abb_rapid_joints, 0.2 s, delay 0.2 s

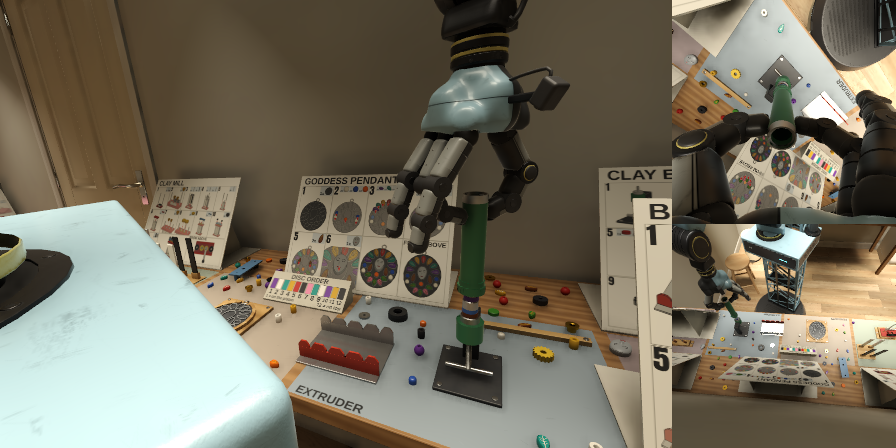R joints -10 17 -6 131 4 33 -156, 527 39 1028, 0 0 -100, -92 39 0, 24, tips 0 -27 158, 30 94 177, 0 20 160, -30 95 176. Torso joints 565. Camera 153 -163 1141, 59 77 -26, 78 -62 -8
MoveAbsJ [-10.1,16.7,-6.1,130.8,3.7,32.7,-155.9], vmax, fine, tool0;
g_MoveTo 23.8;
Set_thumb [0.0,-27.0,157.8];
Set_index [30.3,94.4,176.7];
Set_middle [0.0,20.0,160.2];
Set_ring [-30.3,94.8,175.9];
Set_torso [564.6];

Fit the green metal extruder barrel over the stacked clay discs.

MoveAbsJ [-9.7,17.8,-5.8,131.1,3.9,31.3,-156.2], vmax, fine, tool0;
g_MoveTo 8.9;
Set_thumb [0.0,-21.1,155.6];
Set_index [30.3,94.3,176.8];
Set_middle [0.0,9.8,155.7];
Set_ring [-30.3,94.4,176.0];
